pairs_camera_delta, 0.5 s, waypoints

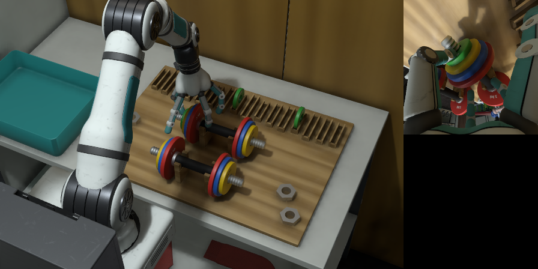R -7 -60 1750, 17 79 58, 87 17 -47, 95, tips 0 -56 146, 112 -36 129, 32 44 147, -32 45 147, -112 -36 129. Base. Camera 1354, -3 -69 -73

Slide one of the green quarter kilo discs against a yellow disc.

position x=+4 y=+1 z=-1 rotation rx=-0.1 ry=+0.1 rz=-0.1 grip=-14 thumb thumb_x=+0 thumb_y=+6 thumb_z=+0 index index_x=+0 index_y=+0 index_z=+0 middle middle_x=+0 middle_y=+0 middle_z=+0 ring ring_x=+0 ring_y=+0 ring_z=-1 little little_x=+0 little_y=+0 little_z=+0 | base forward=+0 left=+0 turn_left=+0.0
